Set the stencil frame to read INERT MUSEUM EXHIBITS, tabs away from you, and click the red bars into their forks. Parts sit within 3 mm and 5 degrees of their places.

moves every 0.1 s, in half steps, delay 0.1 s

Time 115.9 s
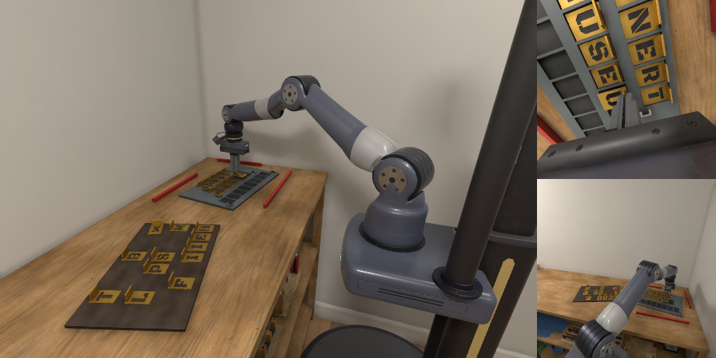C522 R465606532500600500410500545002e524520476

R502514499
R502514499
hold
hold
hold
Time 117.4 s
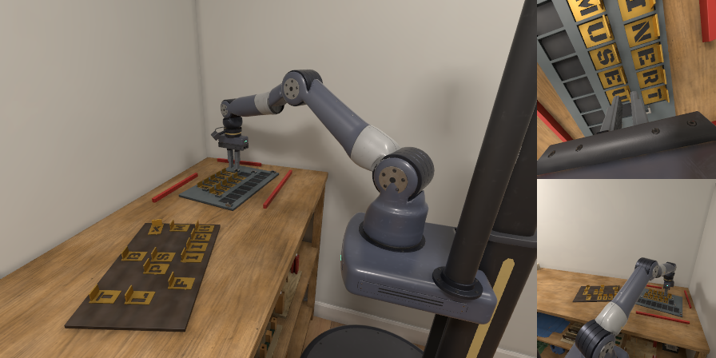C522 R464598526499600500409499542017e524514471

R468488400500488500500
R467496398500488500500
R467498398500488500500
R467498398500488500500
R467498398498488501500
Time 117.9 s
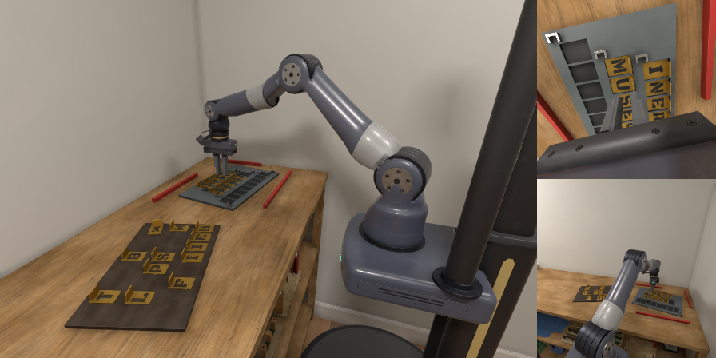C522 R455597501500600501405499533017e522506460

R467498398498486501500
R467498398500486500500
R467498398500488500500
R468498400498488501500
R468498400498488501500
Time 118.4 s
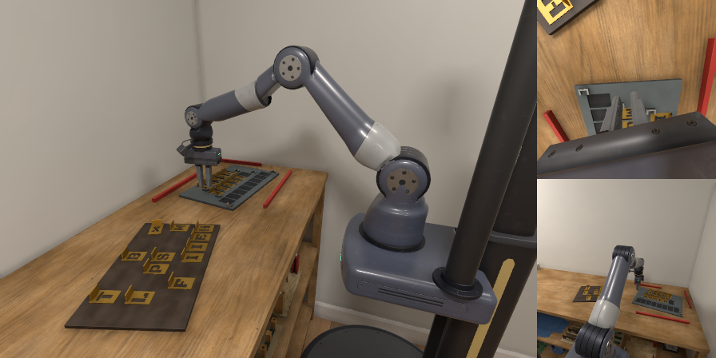C522 R445597471499600500402499520017e517501443

R468498400500488500500
R467498398500488500500
R467500398500486500500
R467502398498486501500
R470506408498488501500
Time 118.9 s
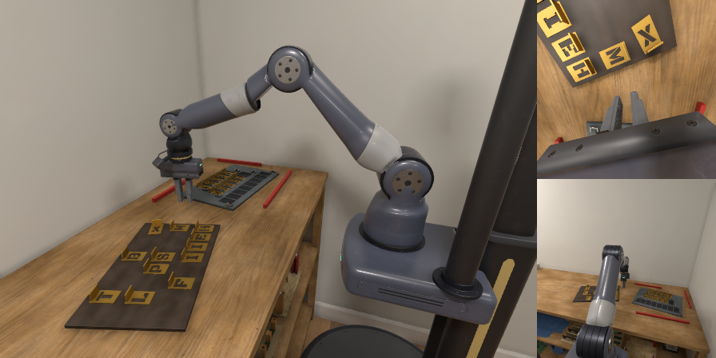C522 R435597443500600500400499508017e512502430

R475512423500492500500
R482516444500494500500
R490518465498496501500
R496512482
hold
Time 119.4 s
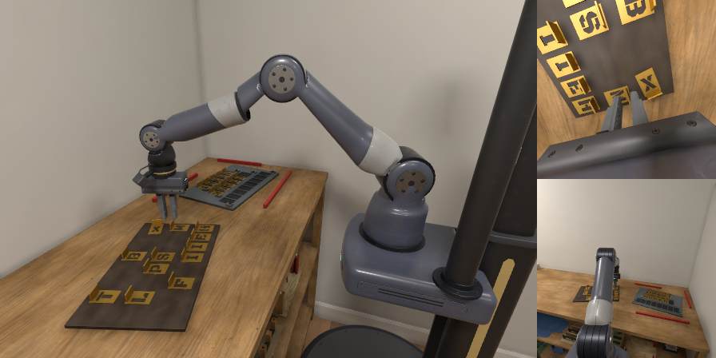C522 R431601430500600500400500503017e508506424

R503500501
hold
hold
R503498501501498502500
R503500501
R502514504
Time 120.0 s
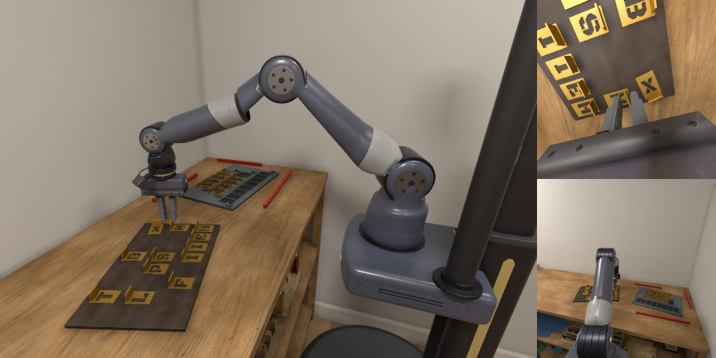C522 R431601429499600500400499502017e508506424

R501528506
R502528504
R503518501502498499483
R503510501
R503504501500500500500
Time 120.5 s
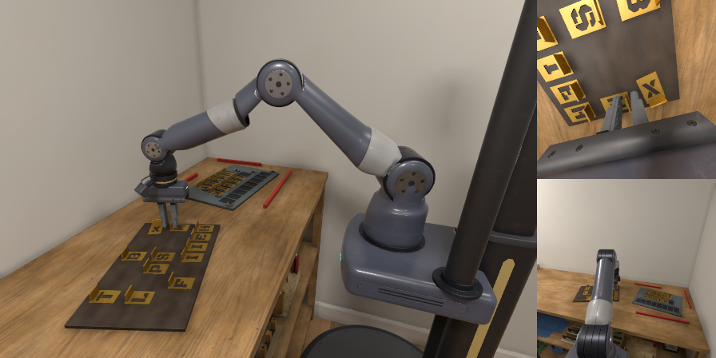C522 R431607430499600501400499501011e506509424

hold
hold
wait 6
R502498504
hold
R503498501
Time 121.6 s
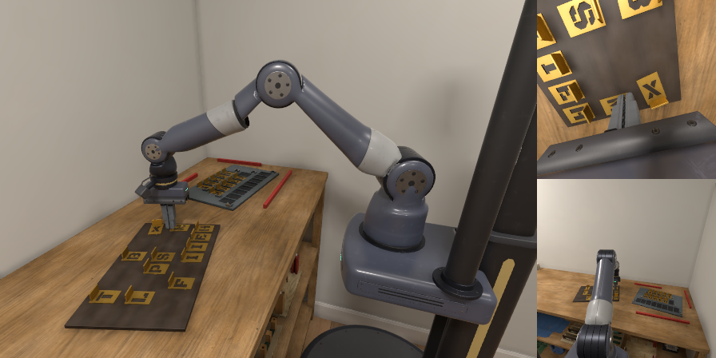C522 R431608430499600501400499501002e506509424

hold
R502494499
R503476501
R504456505
R510450522500502500500
R516458543500506500500
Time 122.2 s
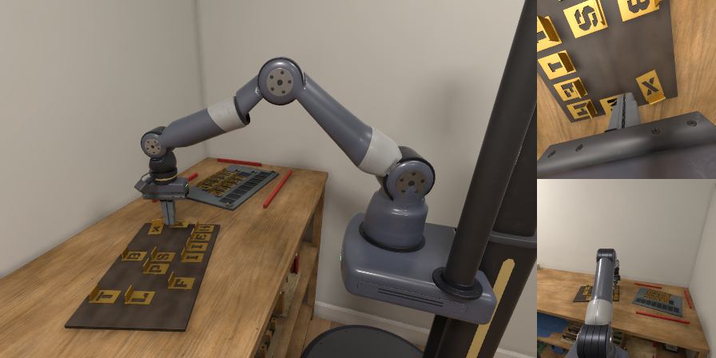C522 R431603430499600501400499501002e508507424

R528474573500510500500
R536484596500512500500
R540492607500512500500
R541496609500512500500
R542500606500512500500
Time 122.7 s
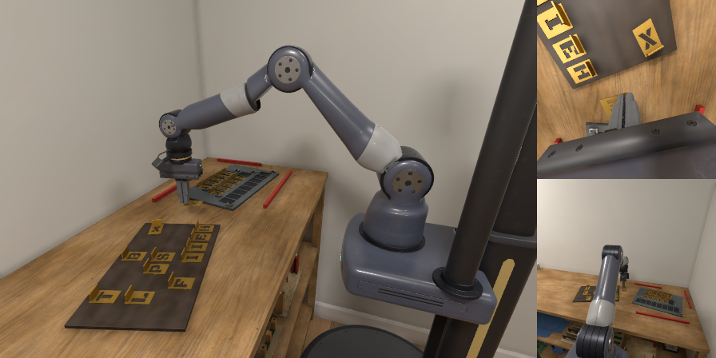C522 R439597454499600501401499511002e515501437

R542500606500512500500
R539498605502512499500
R539496605502512499500
R540498607500514500500
R540498607500514500500
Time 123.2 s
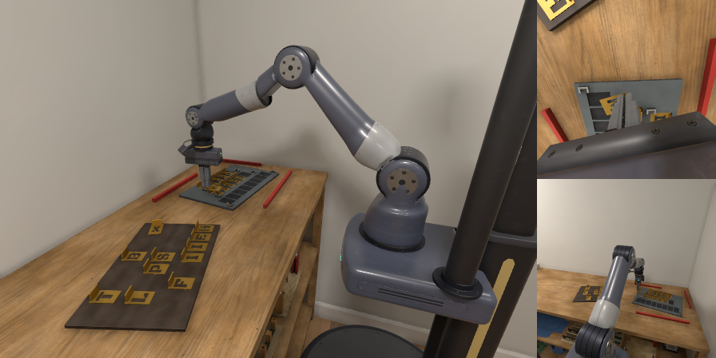C522 R448597480500600501402499521002e518501448

R540498607500512500500
R540498607503512501500
R540500607502512499500
R539498605500512500500
R539500605500512500500
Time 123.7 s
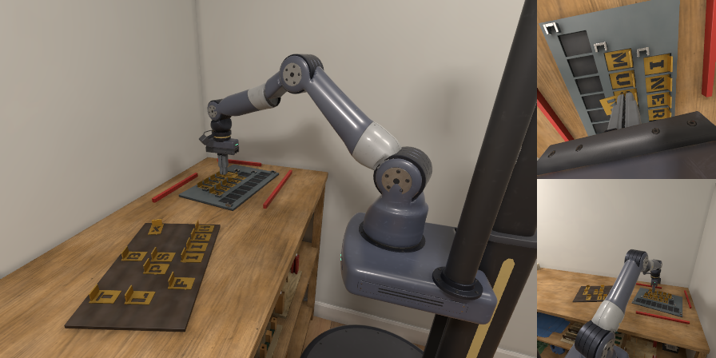C522 R459597509500600501406499533002e523507462

R538504604502514499500
R534512590502512499500
R528516573501508502500
R519518549501506502500
R510518526
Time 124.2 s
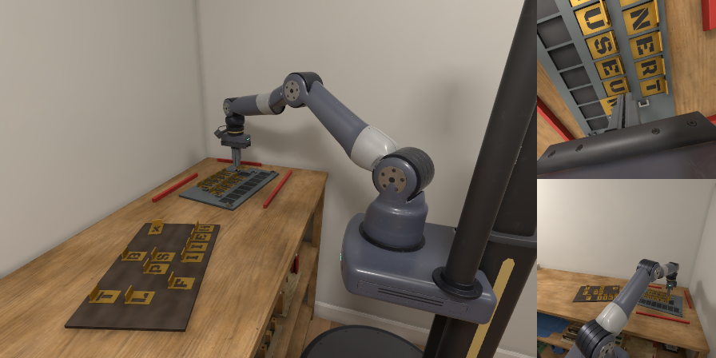C522 R468599535500600501410500543002e526518476

R504512509
hold
hold
hold
R502498499
hold
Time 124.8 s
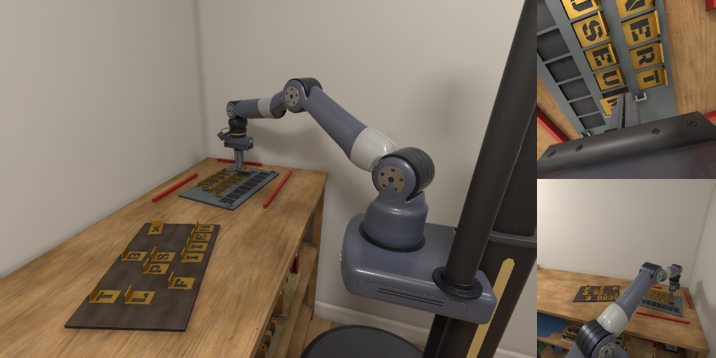C522 R469602539500600501410499544002e526522479

R501498497
hold
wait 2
R502510499
R502522499
R502524499
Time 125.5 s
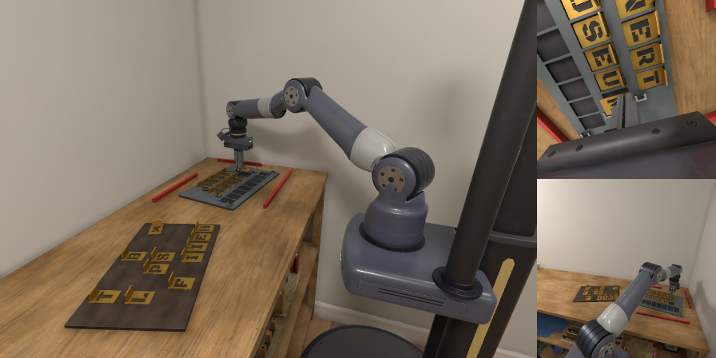C522 R469603538500600501410499544002e526522479

R502518499
R502514499
R502512499
R502506499
hold
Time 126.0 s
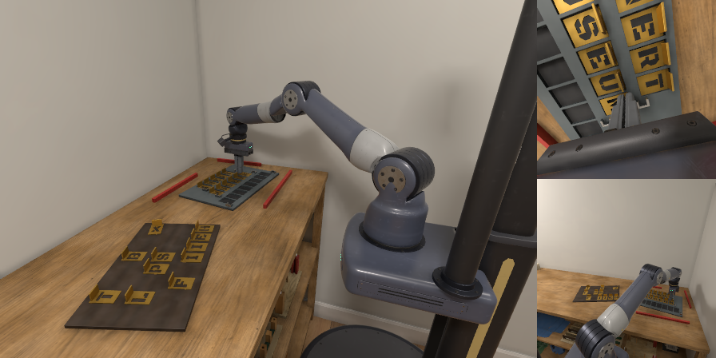C522 R469609539500600501410499544002e525524479

hold
R502498499499500498515
hold
hold
hold
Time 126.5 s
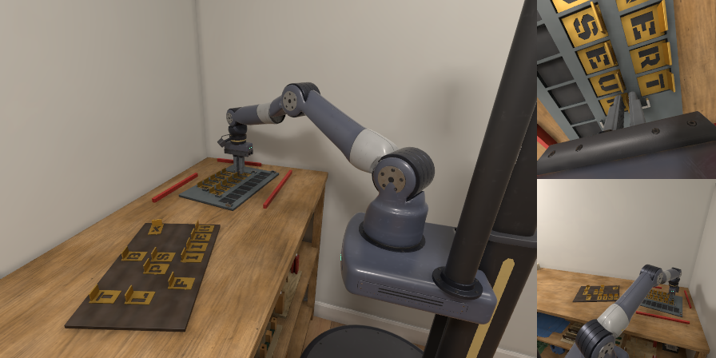C522 R469609539500600501410500544016e525525480

R501494497
R501472497
R500450496
R499446479
R495456456500496500500
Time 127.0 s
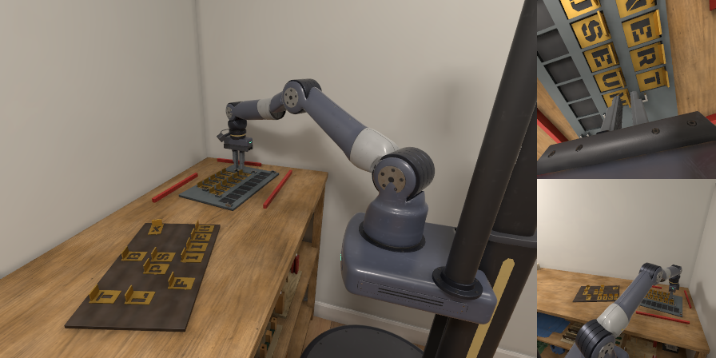C522 R469602538500600501410500544017e525522479

R490470427500492500500
R486484405500490500500
R484492392500488500500
R483496393500488500500
R484498392500490500500
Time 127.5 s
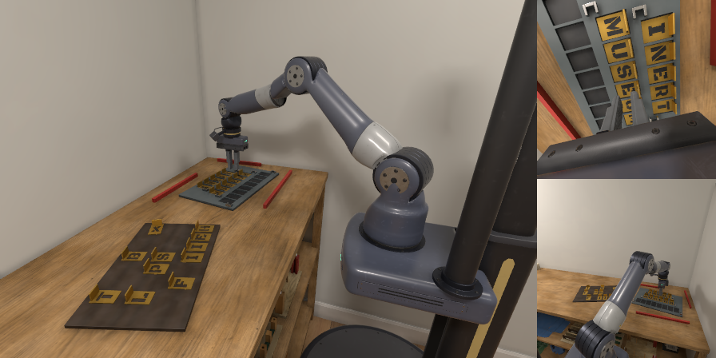C522 R465597515500600501407500536017e526507467

R484498392500490500500
R484498392498488501500
R483498395498488501500
R483498395500490500500
R484498392500490500500
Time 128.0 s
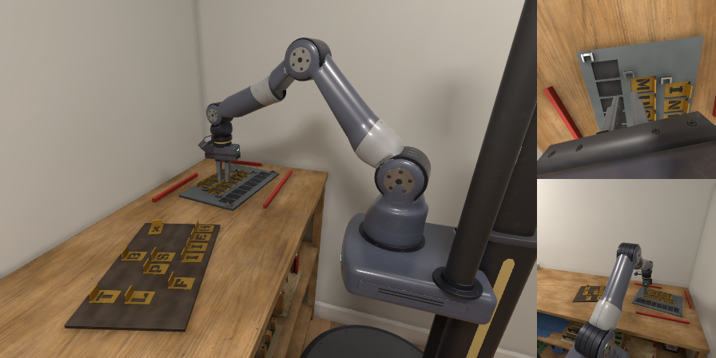C522 R460597486500600501404500526017e525497452

R483498395498488501500
R483500395498488501500
R483498395500488500500
R485498394500488500500
R485498394498490501500
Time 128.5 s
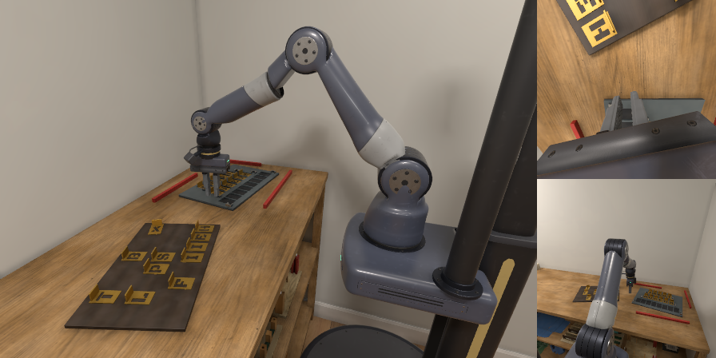C522 R455597457500600501401500516017e524492437

R483500395498490501500
R483502395498488501500
R484504397500488500500
R487510411500490500500
R488516428498492501500
